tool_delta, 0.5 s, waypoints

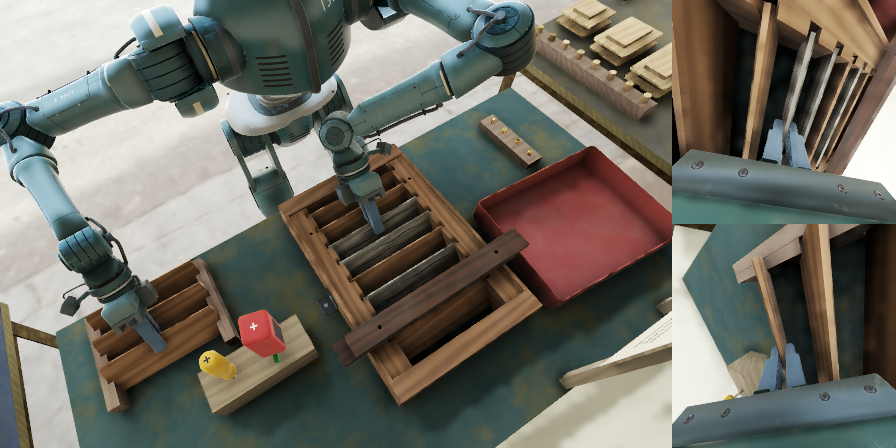R -383 695 160, 32 78 -53, -40 62 68, 7. L 25 695 383, 31 79 -53, 41 -61 -68, 7. Base. Camera 743, -7 87 49, 100 8 0

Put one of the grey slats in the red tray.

R495494430500500500493 L500501418500500500494 B500500500
